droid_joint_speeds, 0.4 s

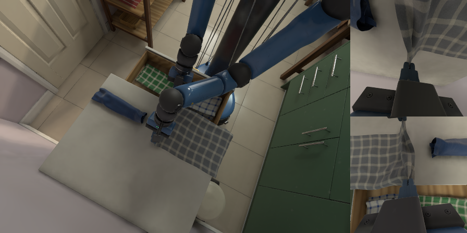R joints -12 0 138 -4 -104 1, 478 -146 869, 57 5 -82, 15 -99 4, 2. L joints -34 48 63 -13 -87 -149, 684 -129 869, 46 -4 -89, 2 100 -3, 2. Torso joints 537. Base. Camera 765 -55 1521, -30 -6 -95, -45 89 8

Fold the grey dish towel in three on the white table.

[0.00, 0.07, 0.07, -0.01, -0.01, -0.31, 1.00, 0.06, -0.13, 0.37, -0.03, -0.10, 0.18, 1.00, 0.000, 0.000, 0.000, 0.000]
